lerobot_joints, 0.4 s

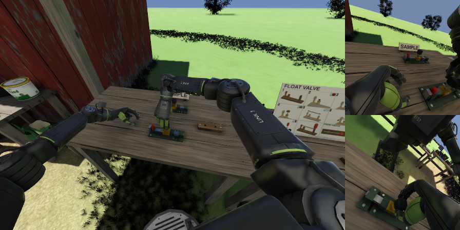R joints 92 21 -104 55 -46 95 63, 504 -123 80, 0 3 -100, -85 53 1, 27, tips 16 25 124, 24 67 125, 7 67 125, -10 43 56, -22 42 51. L joints 73 22 -84 46 139 -51 -17, 614 31 57, -38 -67 -64, -87 50 -1, 34, tips 15 -22 124, 24 -72 126, 6 -72 126, -10 -41 66, -21 -40 60. Torso joints 413. Base. Head -18 43. Camera 104 -26 537, 69 -23 -68, -31 -95 0
{"right_j1.pos": 91.7, "right_j2.pos": 20.7, "right_j3.pos": -104.2, "right_j4.pos": 55.0, "right_j5.pos": -46.5, "right_j6.pos": 95.5, "right_j7.pos": 63.0, "right_grip.pos": 28, "right_thumb_x.pos": 15.6, "right_thumb_y.pos": 24.6, "right_thumb_z.pos": 124.1, "right_index_x.pos": 23.8, "right_index_y.pos": 66.5, "right_index_z.pos": 125.5, "right_middle_x.pos": 6.5, "right_middle_y.pos": 67.3, "right_middle_z.pos": 124.8, "right_ring_x.pos": -10.2, "right_ring_y.pos": 43.2, "right_ring_z.pos": 55.8, "right_little_x.pos": -21.9, "right_little_y.pos": 41.9, "right_little_z.pos": 51.0, "left_j1.pos": 72.6, "left_j2.pos": 22.2, "left_j3.pos": -83.6, "left_j4.pos": 45.9, "left_j5.pos": 138.6, "left_j6.pos": -50.9, "left_j7.pos": -16.6, "left_grip.pos": 36, "left_thumb_x.pos": 14.6, "left_thumb_y.pos": -22.2, "left_thumb_z.pos": 124.3, "left_index_x.pos": 23.6, "left_index_y.pos": -71.5, "left_index_z.pos": 125.7, "left_middle_x.pos": 5.9, "left_middle_y.pos": -71.7, "left_middle_z.pos": 125.6, "left_ring_x.pos": -9.6, "left_ring_y.pos": -40.5, "left_ring_z.pos": 66.3, "left_little_x.pos": -21.1, "left_little_y.pos": -39.5, "left_little_z.pos": 59.5, "t1.pos": 412.7, "forward.pos": 0.0, "left.pos": 0.0, "turn_left.pos": 0.0, "pan.pos": -18.2, "tilt.pos": 43.0}

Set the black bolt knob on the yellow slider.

{"right_j1.pos": 91.7, "right_j2.pos": 20.7, "right_j3.pos": -104.2, "right_j4.pos": 55.0, "right_j5.pos": -46.6, "right_j6.pos": 95.5, "right_j7.pos": 62.9, "right_grip.pos": 37, "right_thumb_x.pos": 15.6, "right_thumb_y.pos": 21.6, "right_thumb_z.pos": 124.1, "right_index_x.pos": 23.8, "right_index_y.pos": 70.5, "right_index_z.pos": 125.5, "right_middle_x.pos": 6.5, "right_middle_y.pos": 71.3, "right_middle_z.pos": 124.8, "right_ring_x.pos": -10.4, "right_ring_y.pos": 43.5, "right_ring_z.pos": 55.7, "right_little_x.pos": -21.5, "right_little_y.pos": 41.9, "right_little_z.pos": 50.9, "left_j1.pos": 72.6, "left_j2.pos": 22.1, "left_j3.pos": -83.6, "left_j4.pos": 45.8, "left_j5.pos": 138.6, "left_j6.pos": -50.9, "left_j7.pos": -16.7, "left_grip.pos": 36, "left_thumb_x.pos": 14.7, "left_thumb_y.pos": -22.3, "left_thumb_z.pos": 124.3, "left_index_x.pos": 23.6, "left_index_y.pos": -71.5, "left_index_z.pos": 125.7, "left_middle_x.pos": 5.8, "left_middle_y.pos": -71.6, "left_middle_z.pos": 125.6, "left_ring_x.pos": -9.7, "left_ring_y.pos": -40.5, "left_ring_z.pos": 66.5, "left_little_x.pos": -20.8, "left_little_y.pos": -39.5, "left_little_z.pos": 59.5, "t1.pos": 412.6, "forward.pos": 0.1, "left.pos": 0.0, "turn_left.pos": 0.0, "pan.pos": -18.2, "tilt.pos": 43.0}
